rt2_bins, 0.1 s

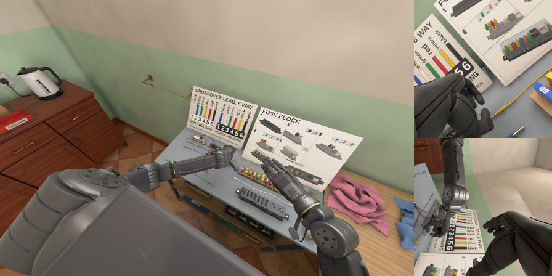R 417 -64 244, 73 27 -63, 11 86 49, 81, tips 13 -10 103, 18 89 104, 3 90 105, -11 90 102, -24 88 86. L 548 120 43, 22 -4 -97, -97 2 -22, 3, tips 15 -28 90, 15 -50 90, 6 -37 62, -9 -34 55, -18 -33 50. Base. Head 29 50. Camera 119 38 700, 56 31 -77, 48 -88 0

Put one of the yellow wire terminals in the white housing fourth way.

0 128 128 128 128 128 128 0 128 128 128 128 128 128 128 128 128 128 128 128 128 128 128 130 125 121 129 137 127 255 128 128 128 128 128 128 128 128 128 128 128 128 128 128 128 128 128 128 128 128
